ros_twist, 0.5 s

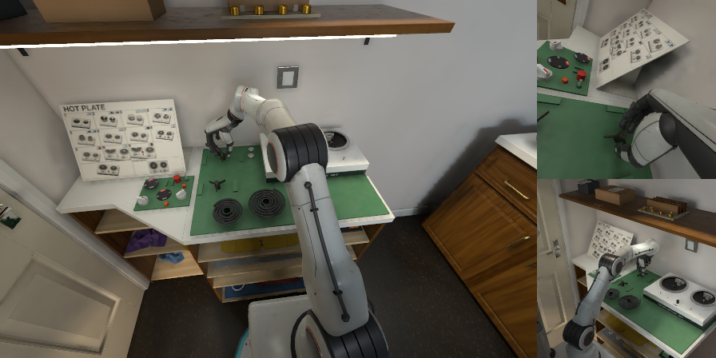R 770 266 50, 0 0 -100, 50 87 0, 32, tips 21 40 177, 34 93 178, 9 93 178, -14 58 94, -31 55 85. Base. Head -7 46. Camera 23 148 631, 69 -8 -72, -12 -99 0

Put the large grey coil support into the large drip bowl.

twist: {linear: {x: 0.000, y: 0.000, z: 0.000}, angular: {x: 0.00, y: 0.00, z: 0.00}}
gripper: {position: 0.013}
thumb: {thumb_x: 0.000, thumb_y: 0.018, thumb_z: 0.000}
index: {index_x: 0.000, index_y: -0.015, index_z: 0.000}
middle: {middle_x: 0.000, middle_y: -0.017, middle_z: 0.000}
ring: {ring_x: 0.000, ring_y: 0.000, ring_z: 0.000}
little: {little_x: 0.000, little_y: 0.000, little_z: 0.000}
cmd_vel: {linear: {x: 0.000, y: 0.000}, angular: {z: 0.000}}
head: {pan: 0.00, tilt: 0.00}
